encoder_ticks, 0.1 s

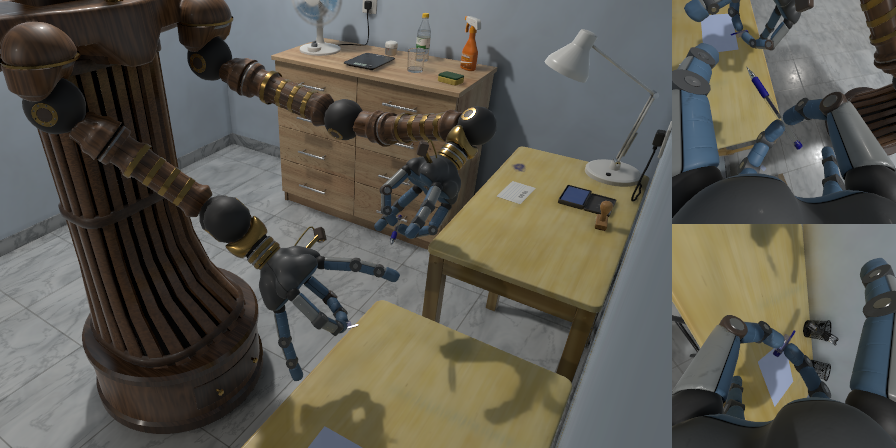R joints -38 48 60 108 -9 -85 18, 882 -255 137, 81 12 -57, 41 -82 41, 7, tips 0 -13 163, 126 0 172, 1 13 163, -127 0 172. L joints 10 72 -36 45 90 -104 65, 839 -2 195, -26 -75 -61, -74 -26 62, 4, tips 0 12 162, 115 0 177, 0 -12 162, -115 0 177. Torso joints 150. Camera 1252 -838 794, -47 70 -54, 83 56 0
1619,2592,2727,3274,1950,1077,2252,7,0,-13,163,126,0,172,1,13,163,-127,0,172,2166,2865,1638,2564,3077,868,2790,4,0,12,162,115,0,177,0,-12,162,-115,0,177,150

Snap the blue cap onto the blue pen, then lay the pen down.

1640,2573,2714,3285,2060,1075,2131,0,0,-10,161,122,0,175,1,7,158,-124,0,173,2166,2853,1651,2569,3092,866,2826,0,0,7,159,115,0,177,1,-5,157,-115,0,177,150
